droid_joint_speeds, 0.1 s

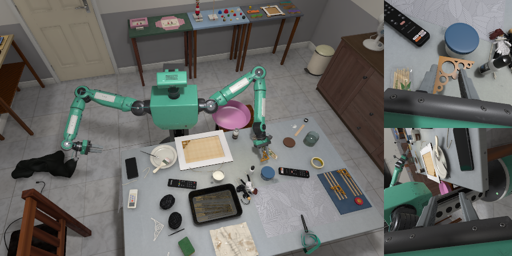R joints 49 108 -67 100 -22 94 -22, 319 -519 181, -11 88 -47, 6 -46 -88, 42. L joints 48 125 -80 129 -136 22 64, 358 625 101, 65 22 -73, 32 -95 0, 40. Torso joints 503. Base. Camera 1199 99 1545, -61 1 -80, 3 100 -1

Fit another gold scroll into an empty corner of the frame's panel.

[0.00, 0.00, 0.00, 0.00, 0.00, 0.00, 0.00, 0.62, 0.00, 0.00, 0.00, 0.00, 0.00, 0.00, 0.00, 0.67, 0.000, -0.187, -0.248, -0.18]
